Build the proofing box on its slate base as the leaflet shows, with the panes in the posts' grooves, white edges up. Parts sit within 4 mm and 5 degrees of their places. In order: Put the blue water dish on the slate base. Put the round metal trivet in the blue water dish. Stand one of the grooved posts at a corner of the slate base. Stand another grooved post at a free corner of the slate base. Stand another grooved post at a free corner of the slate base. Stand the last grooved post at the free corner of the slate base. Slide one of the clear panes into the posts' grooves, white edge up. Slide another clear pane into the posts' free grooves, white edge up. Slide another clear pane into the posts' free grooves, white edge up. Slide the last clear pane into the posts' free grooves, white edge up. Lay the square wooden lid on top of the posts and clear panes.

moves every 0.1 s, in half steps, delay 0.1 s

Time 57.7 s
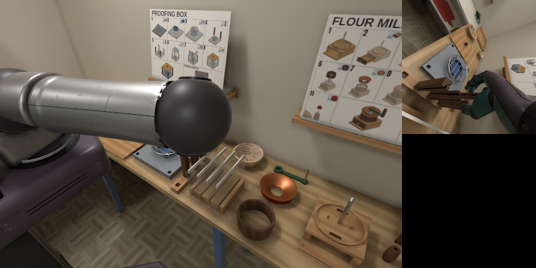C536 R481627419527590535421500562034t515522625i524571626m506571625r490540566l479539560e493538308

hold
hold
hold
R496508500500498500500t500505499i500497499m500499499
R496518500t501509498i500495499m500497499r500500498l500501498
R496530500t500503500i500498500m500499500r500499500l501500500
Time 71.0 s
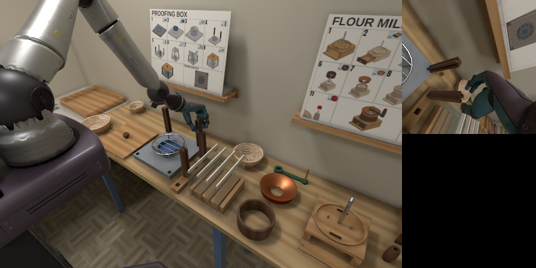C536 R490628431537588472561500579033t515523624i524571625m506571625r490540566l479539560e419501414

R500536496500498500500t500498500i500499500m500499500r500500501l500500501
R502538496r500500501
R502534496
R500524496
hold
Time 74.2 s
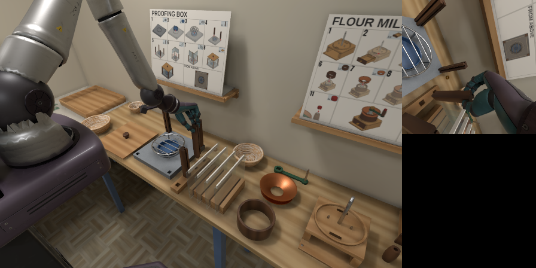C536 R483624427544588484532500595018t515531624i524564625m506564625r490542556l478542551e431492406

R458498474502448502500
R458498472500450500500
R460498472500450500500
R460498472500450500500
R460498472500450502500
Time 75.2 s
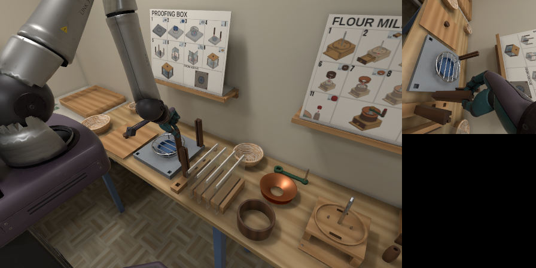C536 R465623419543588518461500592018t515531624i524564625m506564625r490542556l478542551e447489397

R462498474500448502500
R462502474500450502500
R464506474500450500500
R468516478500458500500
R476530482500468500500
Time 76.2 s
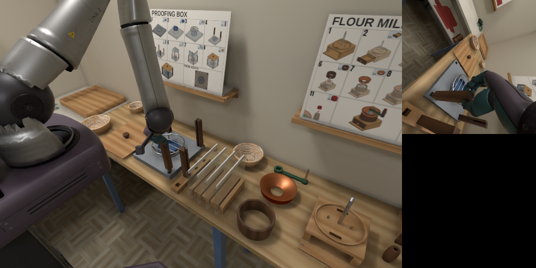C536 R453629413528589537420500560018t515531624i524564625m506564625r490542556l478542551e454496398

hold
R500500498
hold
Ri497483494r500501499
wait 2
R496502496
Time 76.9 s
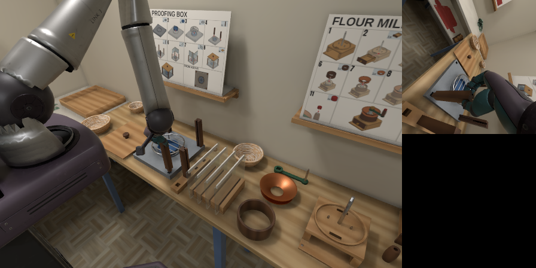C536 R453629413528589537420500560018t515531624i523564625m506564625r490543556l478542551e454497398

R494506496
R494514496
R496516498
R498514498
R500508498
hold
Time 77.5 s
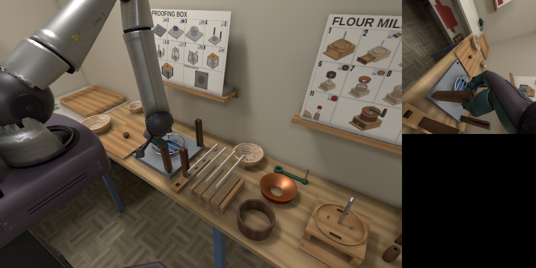C536 R453632413528589537420500560018t515531624i523564625m506564625r490543556l478542551e455500399

hold
hold
R500504498500498500500
R502512498500496500500
R504516498500492502500
R504516498500492502500t502528488
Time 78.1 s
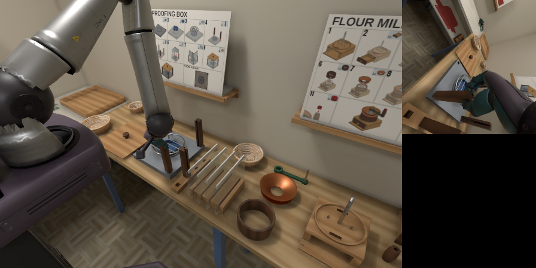C536 R453633413527589537420500560018t515531624i523564625m506564625r490543556l478542551e456501400

R504510498
hold
hold
R500500498
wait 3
Rt502522493i499488496m500489496
Rt500508498i500496499m500496499
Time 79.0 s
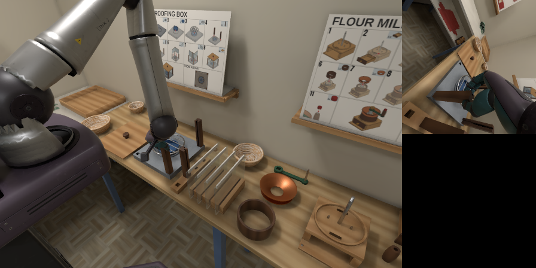C536 R453636413525589538418499557018t515531624i523564625m506563625r490543556l478542551e457503400

Rt500499500i500501500m500501500
Rt500497500i499503500m500503500
Rt500496500i499505500m500505500
Rt500495500i500505500m500505500r500498504l501498503
Ri501503500m500503500r500499504l500499503
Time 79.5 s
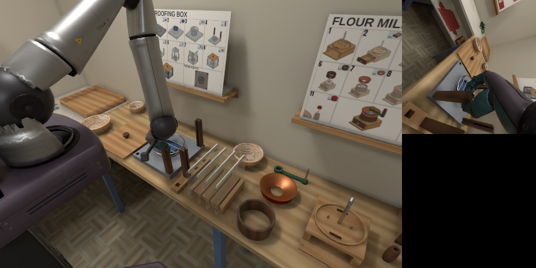C536 R453636413525589538418499557027t515526624i522568625m506568625r490543556l478542551e457503400

Rt500498500r500498507l501498505
Rl500499503
Rr500500503
Rr500500502l500500502
Rr500500502
Rr500500502
Rt501501500l501500502
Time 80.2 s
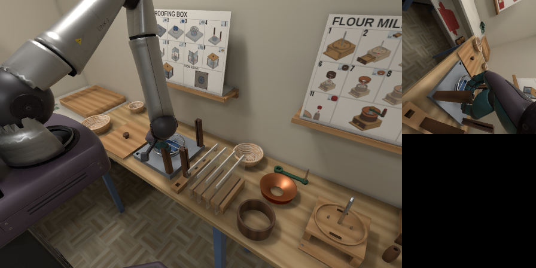C536 R453636413525589538418499557032t514523624i523570625m506570625r490540565l478539558e457503400

Rr500500501
R500486498
R500464498
R510440494t500498500i500501500m500502500
R530424488498502500500
R562432479496506502500
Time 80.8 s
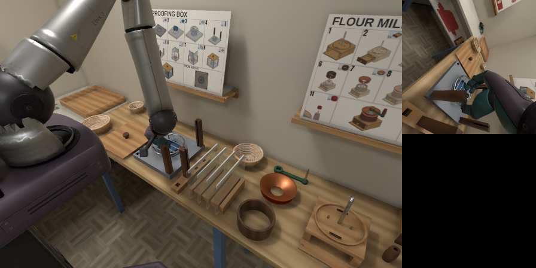C536 R454630413525589538418499557032t515523624i523570625m506571625r490540566l479539560e455499399

R598456471496508502500
R604490469496508502500
R584520475
R548532485498504500500
R520526492
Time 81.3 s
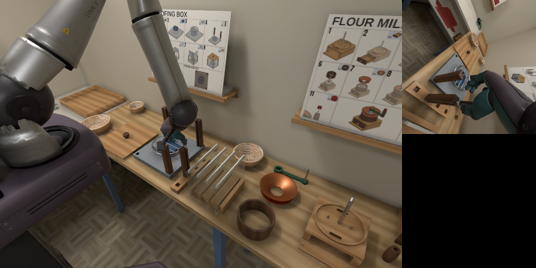C536 R471625408526590535420500560034t515522624i523571625m506572625r490540566l479539560e458493391

R506514496
hold
R498502498
hold
hold
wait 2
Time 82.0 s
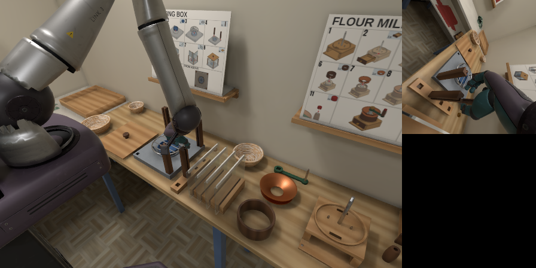C536 R473628407526590534421500561034t515522624i523571625m506572625r490540566l479539560e461496392

hold
R500506498t500503500i500498500m500498500
R500516498t500508499i500496499m500496499r500500498l500500498
R500530498t500503500i500498500m500498500r500499500l500499500
R498538500t500499500r500500501
R498538500i500501500r500500501l500500501
R498534498i500501500
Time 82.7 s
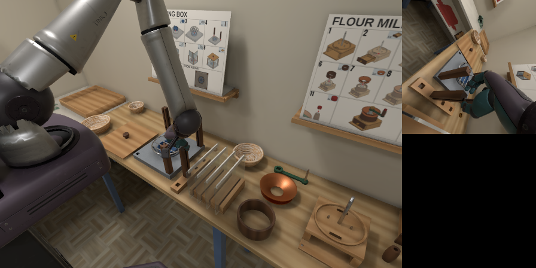C536 R473631407526590534421500561027t515527624i523568625m506569625r490540565l479539559e463500393

R500520496500500500500
R500510496
hold
R498500498t500504500i500495500m500495500
hold
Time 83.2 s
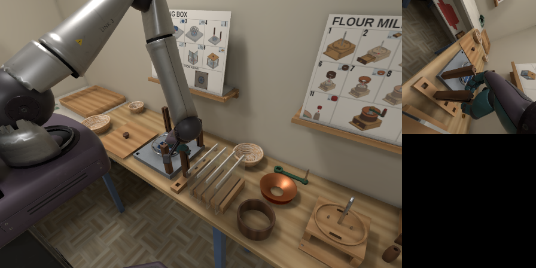C536 R473636407526590534421500561030t515524624i523569625m506569625r490540566l478539560e465504394

Rt500504500i500495500m500495500
Rt500504500i500495500m500495500
Rt500499500i500497500m500497500
Rt501510497i499496498m500495497r500500499l501500499
Rt502523492i499491496m500491495r500500497l501500497
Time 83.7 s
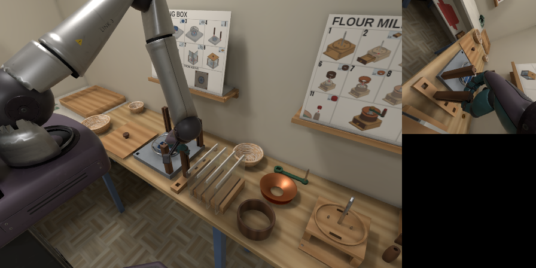C536 R472636407526590534421500561021t515527625i524563626m506563626r490540566l478539560e465504394

Rt503532488i498487495m500487494
Rt503529489r500500497l501500497
Rt503529489i498486496m499486494r500500497
Rl501501498
Ri498486495r500500497l500500498
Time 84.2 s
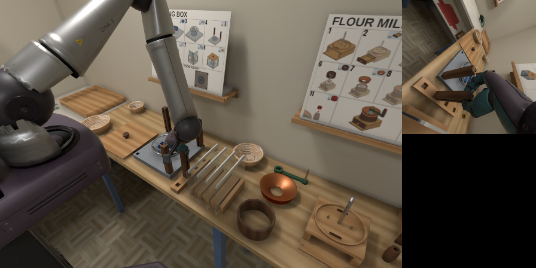C536 R472636407526590534421500561018t515530624i524563625m507563625r490540562l479539556e465504394

hold
Rr500501497l500500498
hold
R500488498
R500470498r500501498l500501499e482476500
R496448502
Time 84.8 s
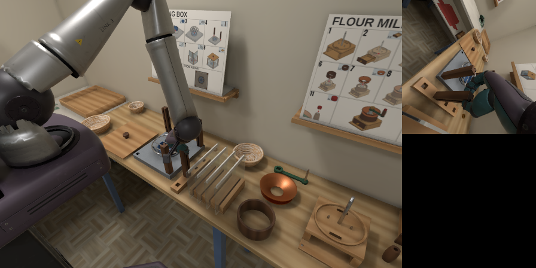C536 R473635407526590534421500561018t515530624i524562625m507563625r490541558l479540553e465504394

R492430508
R480424526r499501499l500501499
R463428552
R439438577
R421450589
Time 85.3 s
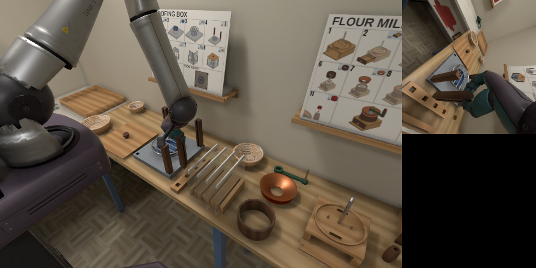C536 R470623411526590534421500561018t515530624i524562625m507563625r490542556l478541551e456492393

R405460585
R395472575
R385482565
R379490557
R375496551
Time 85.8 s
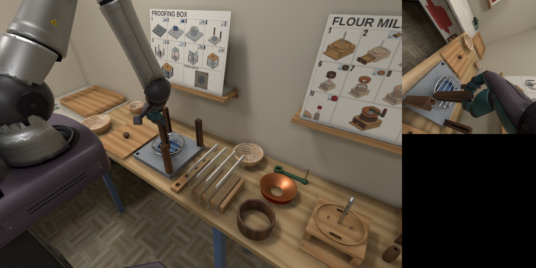C536 R449615430526590534421500561018t515530624i524562625m507563625r490542556l478541551e440482394

R373498549e424492519
R373500547e420496521
R375500547e418500521
R385518545e424518531
R398546539e433544549
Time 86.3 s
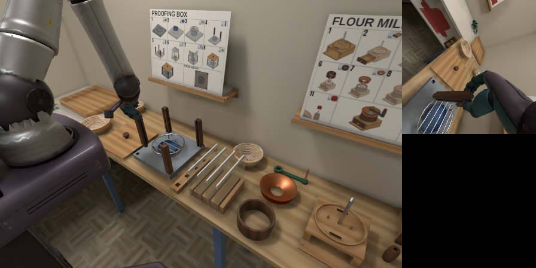C536 R423615441526590534421500561018t515530624i524562625m507563625r490542556l478541551e424481398

R426566527e447564561
R456568514
R482554504
R496534498
R500516496
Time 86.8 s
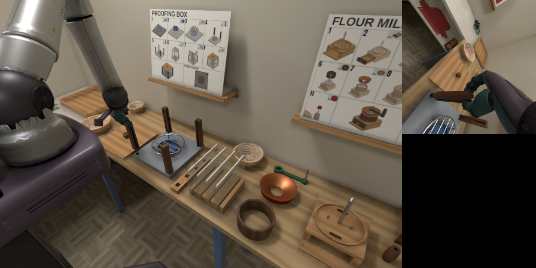C536 R411628446526590533421500561018t515530624i524562625m507563625r490542556l478541551e414491408

R500506496
hold
hold
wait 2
R500502498
R500508498
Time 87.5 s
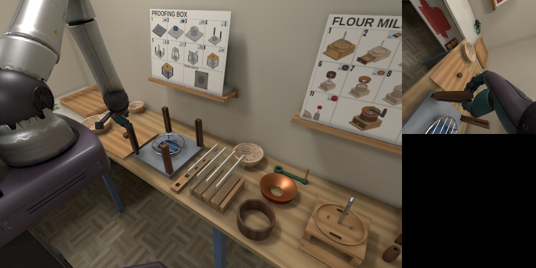C536 R410629446526590534421500561018t515530624i524562625m507563625r490542556l478541551e414493410

R500514496
R500516496
R500514496
hold
hold
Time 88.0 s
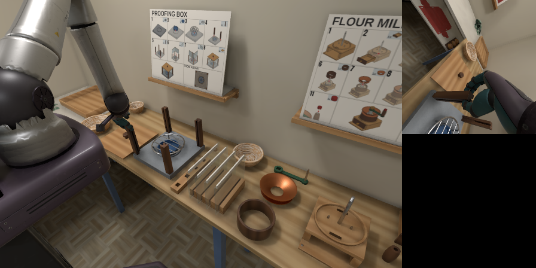C536 R410632446526590534421500561018t515530624i524562625m507563625r490542556l478541551e413496412

hold
hold
R502506498
R502512498t504529488r500501500
R502516498498500502500
R502516498
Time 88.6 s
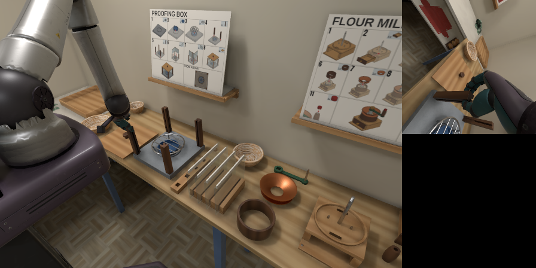C536 R410634446526590534421500561018t515530624i524563625m507563625r490543556l478541551e413497412

hold
R500504498500502500500
hold
hold
hold
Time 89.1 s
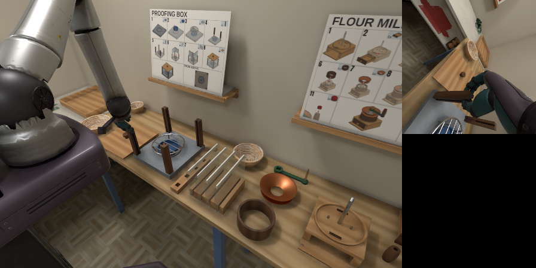C536 R410635446526591533421500562018t516530624i524563625m507563625r490543556l478541551e414499414

Rt503522492i499489496m499489495
Rt501508498i500496499m500496499
Rt500499500i500501500m500501500
Rt500497500i499503500m500503500
Rt500496500i499505500m500505500
Rt500496500i500506500m500506500r500498503l500500503
Ri500503500m500504500r500497504l500499503
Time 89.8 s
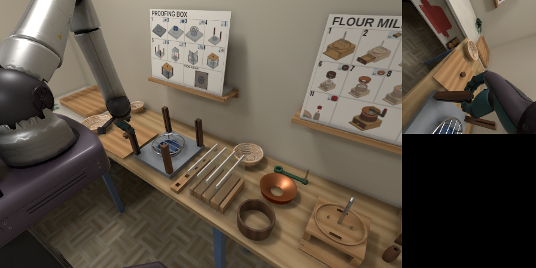C536 R410635446526591533421500562025t515527624i523566625m507566625r490543556l478541551e414499414

Rr500498506l501498506
Rl501499503
Rl500500503
Rr500500502l500500502
Rr500500502
Rr500500502
Rr500500502l501500501
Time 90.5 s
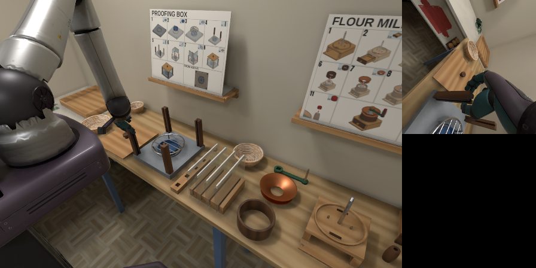C536 R410635446526591533421500562031t515524624i523569625m507570625r490540564l478540558e414499414

hold
R500492496
R500480496l500499501
R500462496
R502444498
R502438498
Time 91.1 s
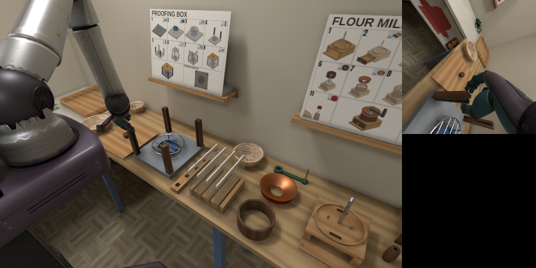C536 R410632446526591533421500562031t515524624i523569625m507570625r490540566l479539560e414497412

R502444498
R500460496
hold
hold
hold
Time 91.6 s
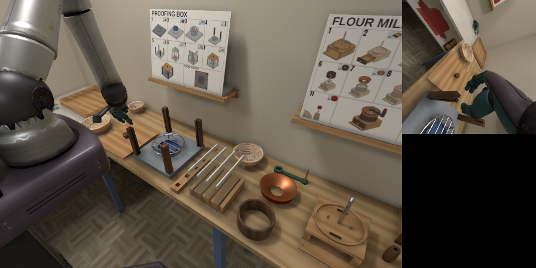C536 R411623446526591533421500562031t515524624i523569625m507570625r490540566l479539560e415488405

hold
Rt500499501i500502501m499499500
Rt500492502i499511502m499492496
Rt499479502i496522502m498481479
Rt500473500i494529499m500475460
Rt500473497i494523497m501484459
Ri495513496m501496476
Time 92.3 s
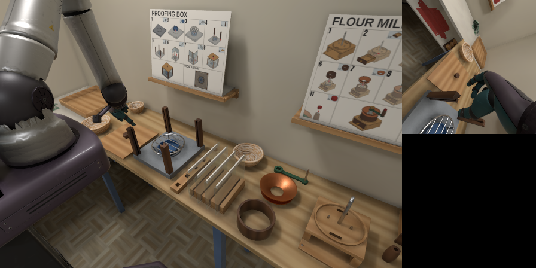C536 R411623446526591533421500562046t515509627i521587628m504554610r490540566l479539560e415487405

Rm500498491
Rm500500495
Ri500501500
hold
hold
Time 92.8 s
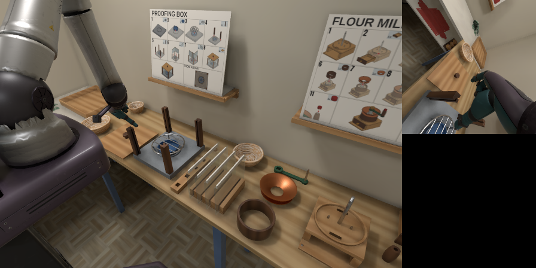C536 R410623446526591533421500562072t515488623i515606624m506544575r490540566l479539560e415487405

R520500486t500504501i500498501
R546500473502500502500t500516502i500488502
R581502455t500516501
R605504441504500504500t500512500i500487500e578514499
R621506429504502504500t500509500i500489500e590518495
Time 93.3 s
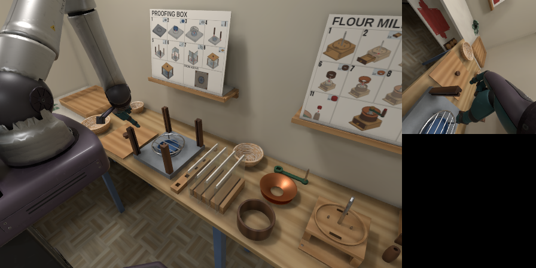C536 R414623444526591533421500562058t515498625i515597626m506544574r490540566l479539560e419488405

R627506425506502506500t500513500i500489500e596522493
R629506425506502506500t500513500i500488500
R629506425506502506500t500510500i500489500
R629506425504502506500t500509500i500488500
R629506425504502504500t500508500i500488500
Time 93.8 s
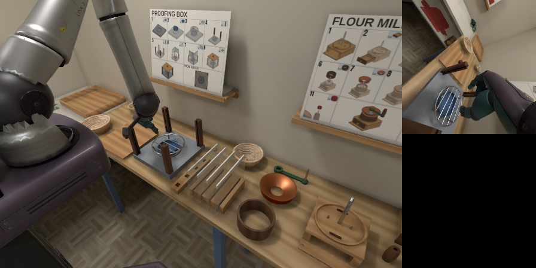C536 R442624429523590537422494562027t515518625i515577626m506544574r490540566l479539560e439492403

R629506425504500504500t500510500i500489500
R629506425504500504500t500504500i500494500
R629506425504502506500t500505500i500496500
R629506425504502506500t500504499i500494499l500500499
R629508427504502506500t500503500i500499500e578548461
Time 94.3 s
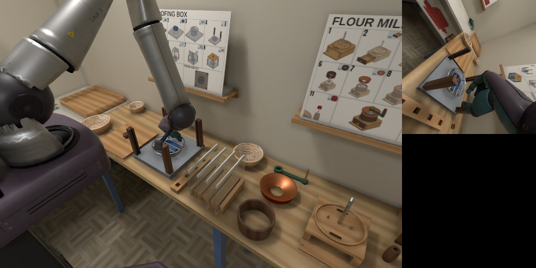C536 R466626415520590539423490563011t515528625i515564626m506544574r490540566l479539560e458498396

R621512429504502504500t500501500
R593524445l501500500
R560534463
R528532484502500500500
R510522494
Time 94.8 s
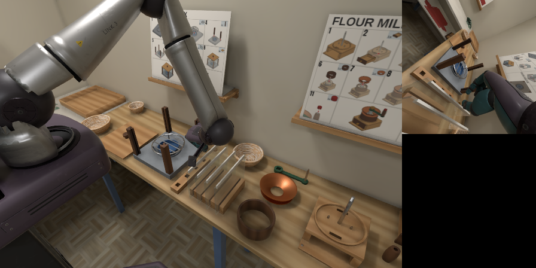C536 R491629401517589541424486563007t515531625i516562626m506544574r490540566l479539559e473508389

hold
R498504498
hold
hold
hold
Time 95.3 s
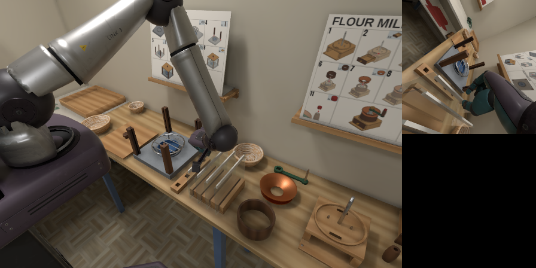C536 R492633400517589542424485563007t515531625i516562626m506544574r490540566l479539559e475512388

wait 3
R498500500
hold
hold
R498508500t500502500i500498500
R496520500
R496534500
R498542498
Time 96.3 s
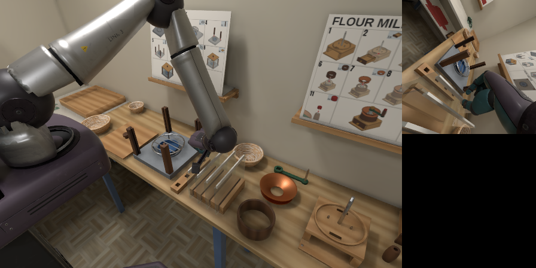C536 R492635401517589542424485563005t515533625i516561626m506544574r490540566l479539559e475513388

R500544498
R500540498
R498526498500500500500
R498512498
hold
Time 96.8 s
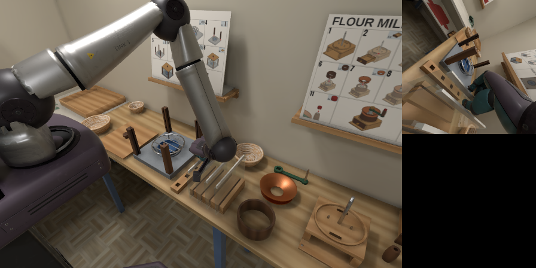C536 R492643401517589542424485563004t515533625i516560626m506544574r490540566l479539559e478520388

Rt500505500i501494500
hold
Rt500506500i501493500
Rt500505500i500494500
Rt500503499i500497499
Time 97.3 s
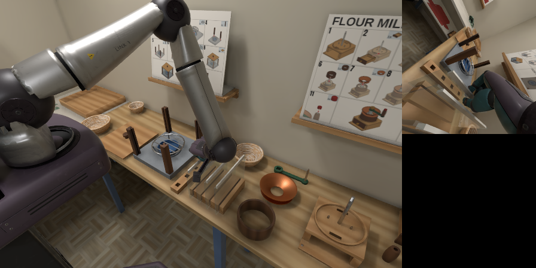C536 R492643401517589542424485563000t515538625i517555626m506544574r490540566l479539559e478520388

Rt501505498i501494498
Rt501510496i502489496m500500497r500500497l500501498
Rt501513495i502486495l501500497
Ri502487495m500500497r500500497l501500497
Rm500500497r500500497l501500498
Rm500500497r500500497l500500498
R498486498m500500497r500500497l500500498
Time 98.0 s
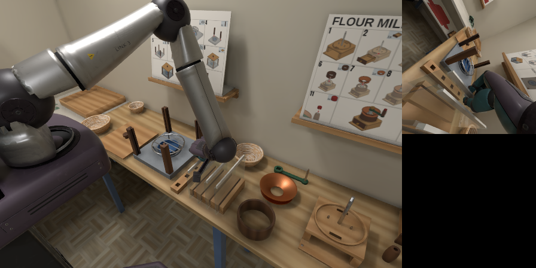C536 R492643401517589542424485563000t515539624i516553626m506544570r490540562l479539556e478520389

R498464498
R498434500m500500497r500501497l500501498
R498406502500502500500
R498388514500508500500m500500497r500501498l500501498
R498378534500518500500
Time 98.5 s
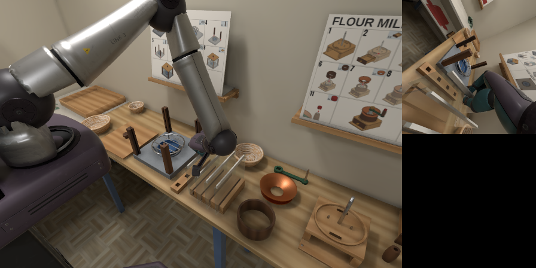C536 R492634401517589542424485563000t515539624i517553626m506544566r490541558l479540553e475513388

R499374554502528500500m500501498r500501499l500501499
R499372568502536500500
R497376574502542500500
R493382578502544500500r499501499l500501499
R485398580502546500500
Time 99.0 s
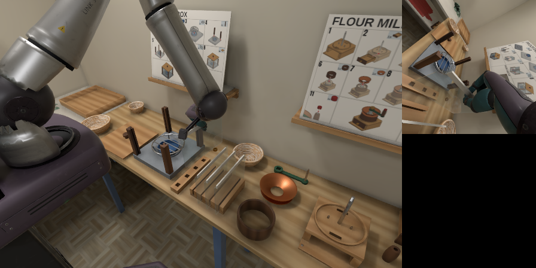C536 R493609411525589538438485577000t515539624i517553626m506545563r490542557l478541551e459489387

R479420580504548500500
R471442580504550500500e406446495
R463462578504552500500
R459476576502550500500
R455488575502550500500
